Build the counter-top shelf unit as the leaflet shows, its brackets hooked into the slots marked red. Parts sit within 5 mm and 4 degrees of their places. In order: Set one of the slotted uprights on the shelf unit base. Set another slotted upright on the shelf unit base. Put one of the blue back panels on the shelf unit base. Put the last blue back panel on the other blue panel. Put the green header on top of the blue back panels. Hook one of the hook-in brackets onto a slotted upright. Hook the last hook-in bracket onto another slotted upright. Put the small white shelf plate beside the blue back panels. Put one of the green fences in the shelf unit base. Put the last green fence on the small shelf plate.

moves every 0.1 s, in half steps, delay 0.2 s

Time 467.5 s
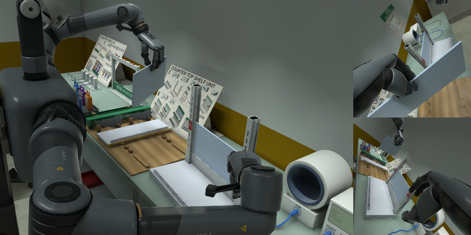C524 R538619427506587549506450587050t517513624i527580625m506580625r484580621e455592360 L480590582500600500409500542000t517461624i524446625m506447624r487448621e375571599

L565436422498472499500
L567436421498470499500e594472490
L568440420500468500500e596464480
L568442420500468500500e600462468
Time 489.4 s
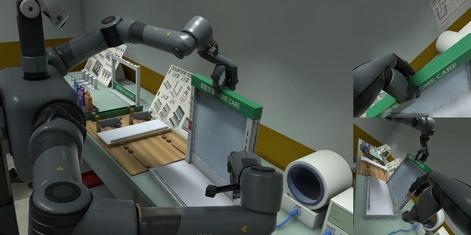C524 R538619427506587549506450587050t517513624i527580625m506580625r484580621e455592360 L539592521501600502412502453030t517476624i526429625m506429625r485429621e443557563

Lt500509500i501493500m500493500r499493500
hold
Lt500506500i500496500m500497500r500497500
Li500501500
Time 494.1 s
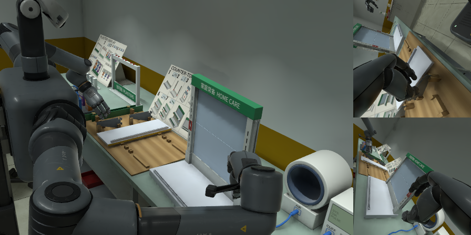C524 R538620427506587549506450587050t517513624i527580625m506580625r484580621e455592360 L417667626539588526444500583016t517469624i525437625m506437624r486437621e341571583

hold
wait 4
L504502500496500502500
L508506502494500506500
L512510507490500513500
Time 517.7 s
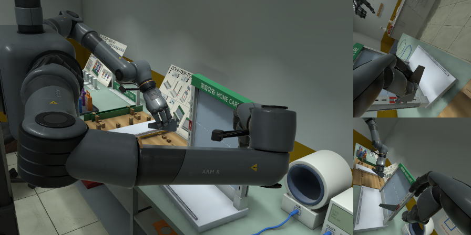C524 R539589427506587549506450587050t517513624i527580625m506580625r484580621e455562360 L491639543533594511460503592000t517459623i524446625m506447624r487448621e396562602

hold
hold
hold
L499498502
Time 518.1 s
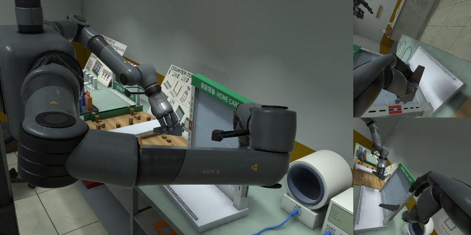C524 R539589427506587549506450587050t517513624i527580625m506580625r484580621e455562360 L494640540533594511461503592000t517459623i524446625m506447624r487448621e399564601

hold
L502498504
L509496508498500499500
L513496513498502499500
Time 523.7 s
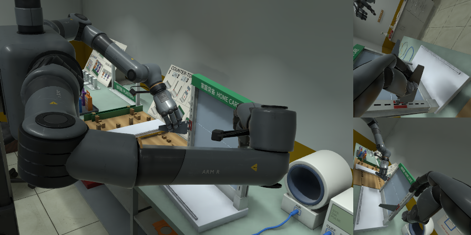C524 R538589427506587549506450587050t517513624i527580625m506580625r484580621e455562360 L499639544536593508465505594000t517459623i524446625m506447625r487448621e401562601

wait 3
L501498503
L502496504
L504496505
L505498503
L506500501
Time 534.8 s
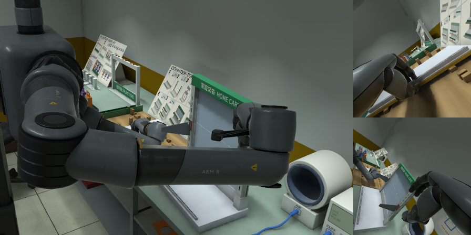C524 R538589427506587549506450587050t517513624i527580625m506580625r484580621e455562360 L466681610476584548548553430012t517466623i525437624m506438624r486437621e405629554

L500490500t501492497i500505498m500503499
L500490500t501490497i500506498r500501500
L500492500t501489497m500503499
Li499507498
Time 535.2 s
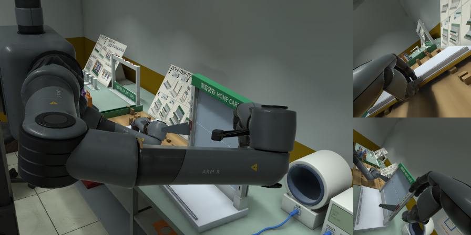C524 R538589427506587549506450587050t517513624i527580625m506580625r484580621e455562360 L466680610476585548548553430011t517466623i525438624m506439624r486437621e405629554

L498496499t501488497m500504499r500502499
Lt501487496i499508497m500504498r500503499
Lt502486495i499509497m500505498
Lt502485495i499510497
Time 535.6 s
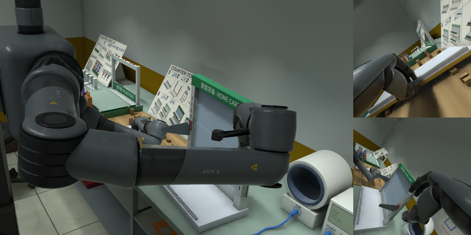C524 R539589427505587549506450587050t517513624i527580625m506580625r484580621e455562360 L466679610476585548548553430011t516465623i525438624m506439625r486437621e404629554

Lt502484495m500505498
L501494498t502483494i499511496
L501490498
L500482500t502481493i499512495m500506497
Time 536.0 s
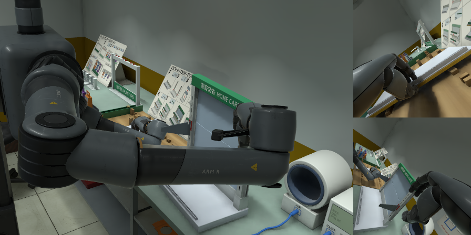C524 R539589427506587549506450587050t517513624i527580625m506580625r484580621e455562360 L466679610476585547548553430010t517465623i525438625m506439625r486438621e404629554

L498474499
L499470497t502479492i499513495m500507497r500503499
L501470498
L500474500t503478491i499514495
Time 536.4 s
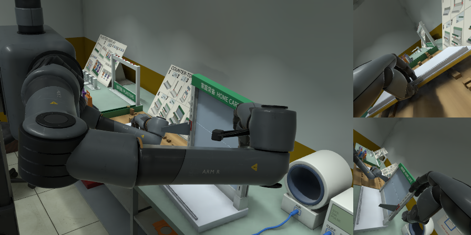C524 R538589427505587549506450587050t517513624i527580625m506580625r484580621e455562360 L466675609476585547548553430010t516465623i525438624m506439624r486438621e403629555

L500480500t503477491m500507497e500502493
L500488500t504476490i499515495m500508497r500504499e503504488
hold
Lt504475489i499516494m500508496
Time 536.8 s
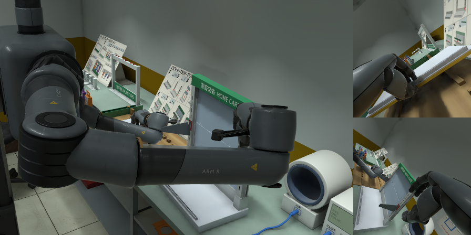C524 R539589427505587549506450587050t517513624i527580625m506580625r484580621e455562360 L466671610476585547548553430009t516464623i525438624m506439624r486438621e402629554

hold
L498496499502500501500t504474489i499518493m500509496r500504499
hold
L501498498t504473488i498519492r500505499
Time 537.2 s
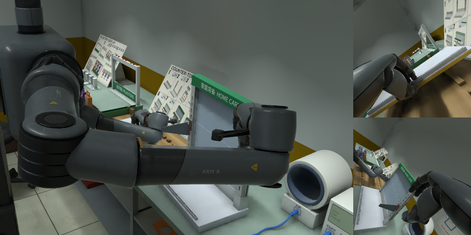C524 R539589427505587549506450587050t517513624i527580625m506580625r484580621e455562360 L466670610476585548548553430008t517463622i525438625m506439624r486439621e402629554

L501498498t504472487m500510495
L498494492i498520491r500505498
L492486482502504501500e484510484
L486474464502508501500e469518474
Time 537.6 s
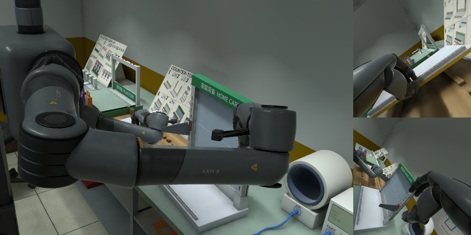C524 R539589427505587549506450587050t517513624i527580625m506580625r484580621e455562360 L466670609476585548548553430007t517463622i525439624m506440624r486440621e402629554

L477462445502512501500e453522465
L465448433502518501500e434522459
L453434426502524501500e415520455
L447426425502530501500e403514452
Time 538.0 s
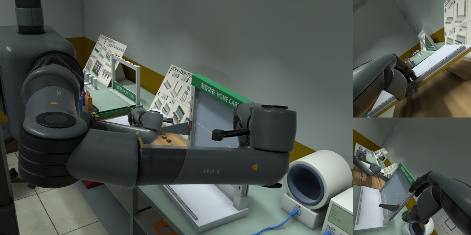C524 R539589427505587549506450587050t517513624i527580625m506580625r484580621e455562360 L461663598481585550541553426007t517463622i525439624m506440624r486440621e391634547

L447422429502536501500e399506443
L453424435502540501500e401496455
L459428439502540501500e408486494
L470434441502540501500e418478517
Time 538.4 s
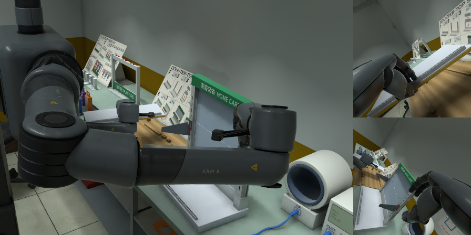C524 R538589427505587549506450587050t517513624i527580625m506580625r484580621e455562360 L450646583495585553520553417007t517463622i525439624m506440624r486440621e369635536

L481442442502540501500e432476518
L492450442502540501500e446478517
L502454438502540501500e459482518
L514458434500540500500e475486518
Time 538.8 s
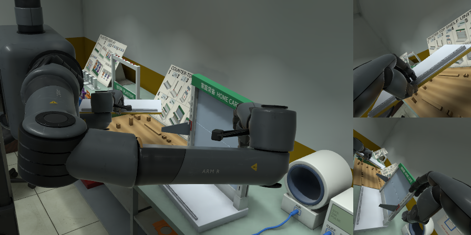C524 R538589427505587549506450587050t517513624i527580625m506580625r484580621e455562360 L446633570511585552493553416007t517463622i525439624m506440624r486440620e354630539

L525462431500540500500e492492518
L536468428500540500500e507502516
L548472424501542498500e525510517
L558476418501542498500e556512543
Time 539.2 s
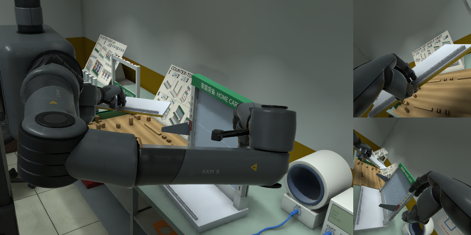C524 R538589427506587549506450587050t517513624i527580625m506580625r484580621e455562360 L452625553528585545465553423007t517463622i525439624m506440624r486440620e351629543

L567482414500540500500e587514554
L576488415500538500500e585520518
L580492415500534500500e576522482
L581492413500532500500e578520474
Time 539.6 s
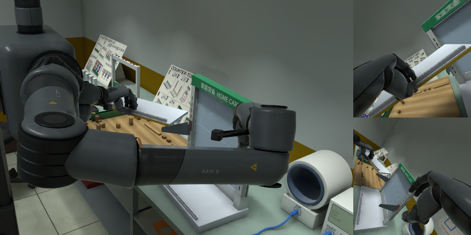C524 R539589427506587549506450587050t517513624i527580625m506580625r484580621e455562360 L467621534539585535444553437007t517463622i525439624m506440624r486440620e366632549

L583494414500532500500e579514477
L587500416501530498500e578508479
L587502419499528497500e586500488
L583502426498524499500e581496490
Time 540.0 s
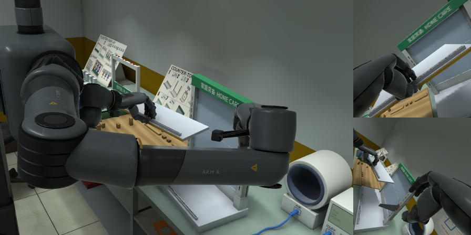C524 R538589427506587549506450587050t517513624i527580625m506580625r484580621e455562360 L485621515546585526430553451007t517463622i525439624m506440624r486440620e383635543

L574502434498522499500e566494486
L557500447498518499500e548494486
L537498464499512497500e531496491
L521498480499506497500e519498495
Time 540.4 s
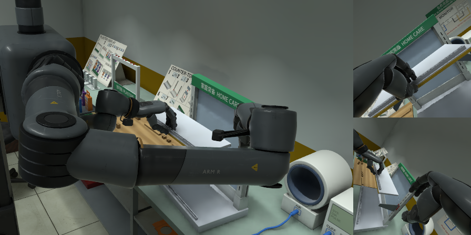C524 R539590427505587549506450587050t517513624i527580625m506580625r484580621e455562360 L500622501549585519424552462007t517463622i525439624m506440624r486440620e398634539

L510498492
hold
hold
hold
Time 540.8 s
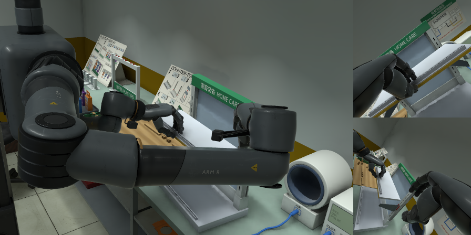C524 R539589427506587549506450587050t517513624i527580625m506580625r484580621e455562360 L502622499549585517423552463007t517463622i525439624m506440624r486440620e401634538

L504502505
L509506508500502500500
L517512515498502503500
L522518518500500504500
L521522515501500503500
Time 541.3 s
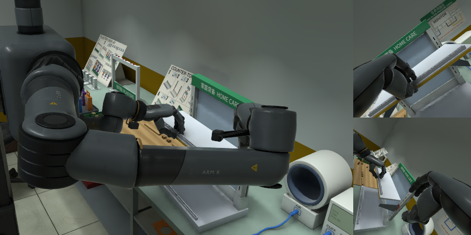C524 R538589427506587549506450587050t517513624i527580625m506580625r484580621e455562360 L503623500549586517422551463007t517463622i525439624m506440624r486440620e401634539

L518520513499500502500
L509514508
L504508505
L501504503
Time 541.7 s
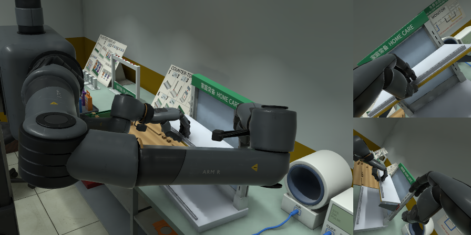C524 R539589427505587549506450587050t517513624i527580625m506580625r484580621e455562360 L508628504546587516421548463007t517463622i525439624m506440624r486440620e401634540

hold
hold
hold
hold
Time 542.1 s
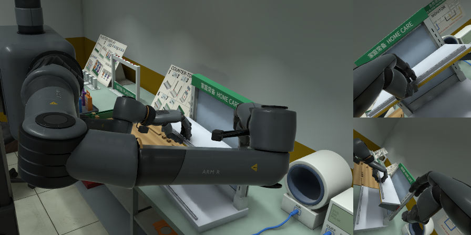C524 R539589427505587549506450587050t517513624i527580625m506580625r484580621e455562360 L508629504546587516421548463007t517463622i525439624m506440624r486440620e401634540

L498496499
hold
hold
L497496501
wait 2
L498498499
L498502499503500499500
L500508500
L499510502502500501500
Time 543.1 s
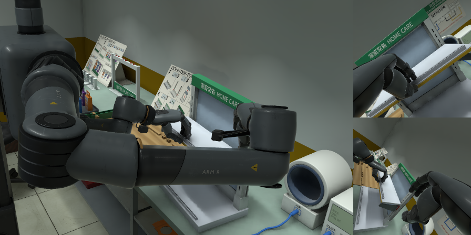C524 R539589427505587549506450587050t517513624i527580625m506580625r484580621e455562360 L508630504546587516421549463007t517463622i525439624m506440624r486440620e401634540

L497510501
L498508499
L500508500
L502506501
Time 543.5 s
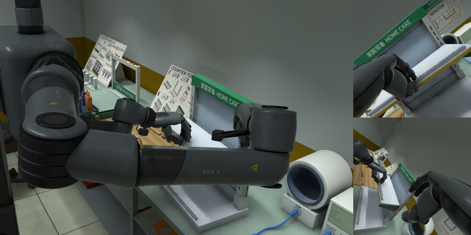C524 R539589427505587549506450587050t517513624i527580625m506580625r484580621e455562360 L508632504545588517420548463007t517463622i525439624m506440624r486440620e401634540

L501506503
L500506500
hold
hold
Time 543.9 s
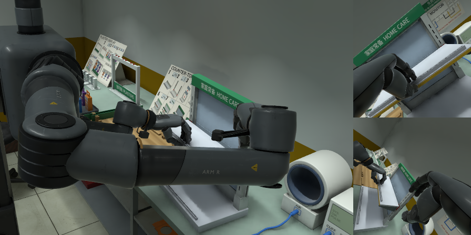C524 R539589427505587549506450587050t517513624i527580625m506580625r484580621e455562360 L509634504545588517420548463007t517463622i525439624m506440624r486440620e400634540

hold
L500500500t501486495i499510496m500505498r500502500
Lt500499500i500501500m500501500r500501500
L499500502t500501500i500499500m500499500r500499500
Lt500501500i500498500m500498500r500498500
Lt500501500i500498500m500497500r500497500
Lt500502500i500498500m500497500r500497500
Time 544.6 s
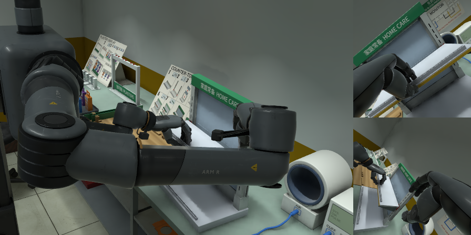C524 R538589427506587549506450587050t517513624i527580625m506580625r484580621e455562360 L509634504545587517421548463012t517466623i525437624m506438624r486438621e400634540

Lt500509500i501493500m500494500r499493500
Lt500511500i501494500
Lt500507500i500497500m500496500
hold
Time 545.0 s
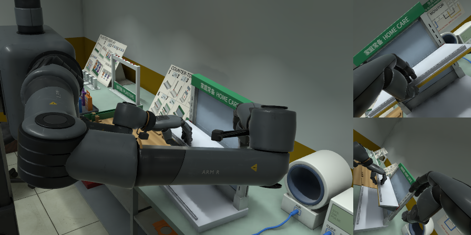C524 R538589427506587549506450587050t517513624i527580625m506580625r484580621e455562360 L509634504546587517421548463027t517475623i526431624m506432624r486432621e400634540

hold
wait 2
L497492498
L493482496
L486468492499500502500e508498498
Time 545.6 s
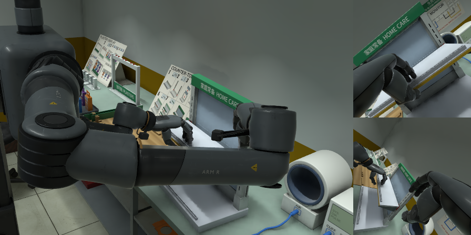C524 R538589427506587549506450587050t517513624i527580625m506580625r484580621e455562360 L508634504545587517421548463028t516476623i525431624m506431624r485431621e400634540

L479458497
L463462527499492502500
L446474563498484503500e468502527
L436488588497480505500e454500543
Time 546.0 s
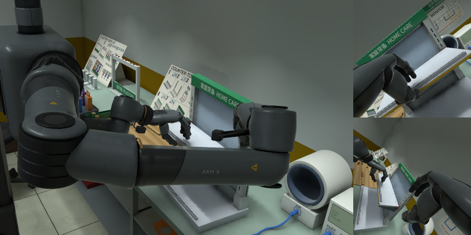C524 R539589427505587549506450587050t517513624i527580625m506580625r484580621e455562360 L505627504545588517421548462028t516476623i525431624m506431624r485431621e399634540

L436500601498478508500t500498500i500502500m500502500r500503500e441500537
L438508605498474508500t500496500i500504500m500505500r500505500e435500527
L441510604496470507500i500504500e437498521
L444514606496466507500t500496500i500504500m500504500r500503500e441496516
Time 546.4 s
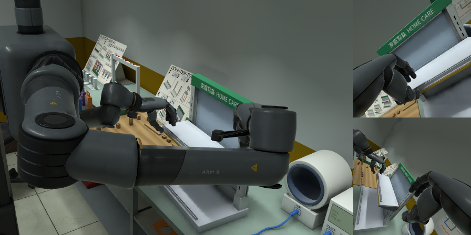C524 R538589427505587549506450587050t517513624i527580625m506580625r484580621e455562360 L491625524538590521425543449026t517475623i525432625m506432624r486432621e387634548

L446516607496464507500e447494511
L448520608495464509500t501494499i500504499m500502499r500501500e452494506
L449522609493462508500t500500501i500501500m500501500e459496503
L449526609491460507500t500497499i500502499m500501499e465496500
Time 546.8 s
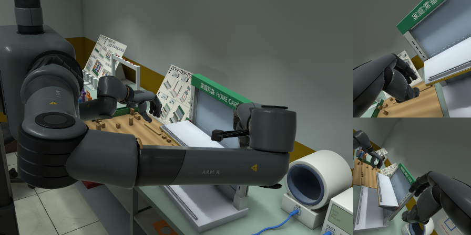C524 R538589427505587550506450586050t517513624i527580625m506580625r484580621e455562360 L479628547528593525438537431017t517470623i525437624m506437624r486436621e375633551

L450530608491458507500t501488496i499507498m500504499e472496497
L450532608491458507500t500501500i500499500m500499500
L449534609491458507500i500497501m500498501
L449536609491456504500
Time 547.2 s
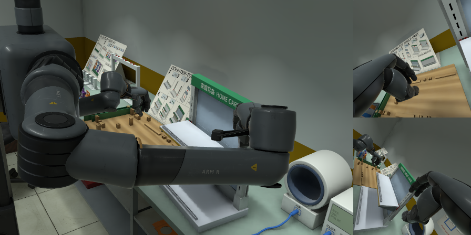C524 R538589427506587549506450587050t517513624i527580625m506580625r484580621e455562360 L468634571515596525460529413006t517463621i525442623m506440623r486437621e368632551

L449538607491456504500t500503501e498500499
L443540604491456504500e498500503
L440540602490458501500e499500502
L435542599490460501500e499500502
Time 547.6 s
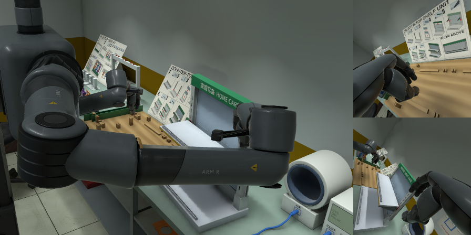C524 R538589427506587549506450587050t517513624i527580625m506580625r484580621e455562360 L455643597504598519493519402016t517470623i525437624m506437624r486437621e367632550

L431542597490462501500e500498504
L428540594491462499500e498496508
L423538591492464498500
L419538587494468499500
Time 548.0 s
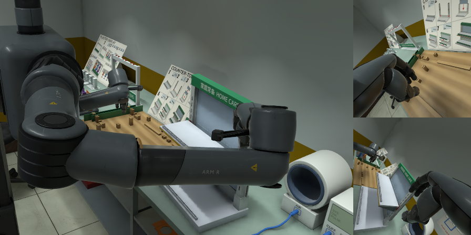C524 R538589427506587549506450587050t517513624i527580625m506580625r484580621e455562360 L442651615500599512518512402016t517470623i525437624m506437624r486437621e366632551

L414536582494470499500
L409534579494474499500e485492514
L405532574497478498500e478488517
L402528572497480498500e476488514
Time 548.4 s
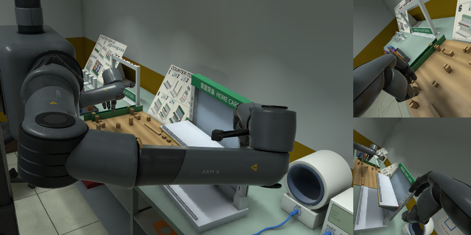C524 R538589427506587549506450587050t517513624i527580625m506580625r484580621e455562360 L422661635499600505542505409016t517470623i525437624m506437624r486437621e364630553

L402526568497482498500e477486515
L413524558498486499500
L426518547500490500500
L446512533500492500500
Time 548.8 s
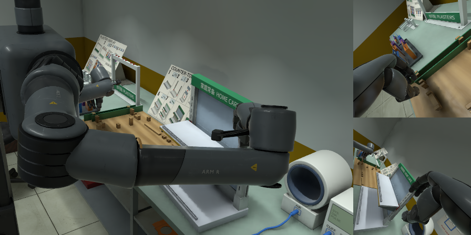C524 R538589427506587549506450587050t517513624i527580625m506580625r484580621e455562360 L404666649500600502553501415016t517470623i525437624m506437624r486437621e360627556

L464508521500496500500
L484504511500498500500
hold
hold
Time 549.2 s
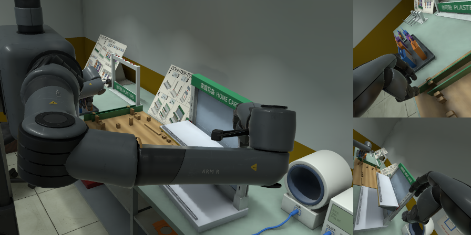C524 R538589427506587549506450587050t517513624i527580625m506580625r484580621e455562360 L393669655500600501557500418016t517470623i525437624m506437624r486437621e358626558

hold
hold
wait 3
L499508497
L498516496
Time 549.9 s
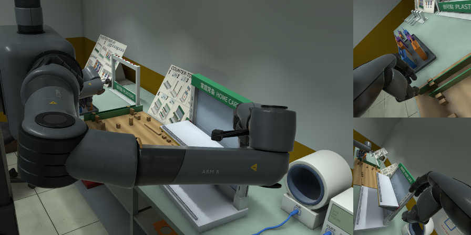C524 R538589427506587549506450587050t517513624i527580625m506580625r484580621e455562360 L393669656500600501557501418016t517470623i525437624m506437624r486437621e358626558

L497524494
L495532492501502498500
L496538495
L498540499t500497500i500502500m500502500r500503500
